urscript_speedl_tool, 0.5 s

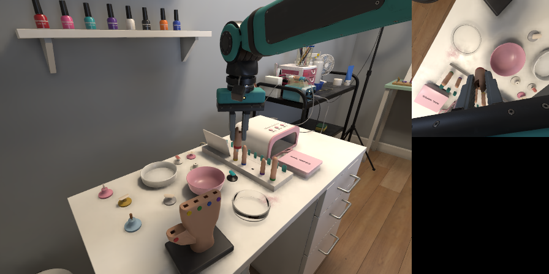R 82 233 512, 0 100 0, -100 0 -3, 18. Camera 435, 0 42 91, 100 1 0

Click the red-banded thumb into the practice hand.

speedl(in_tool([0.172, 0.108, -0.019, 0.00, 0.01, 0.71]), a=5)
rq_move(255)
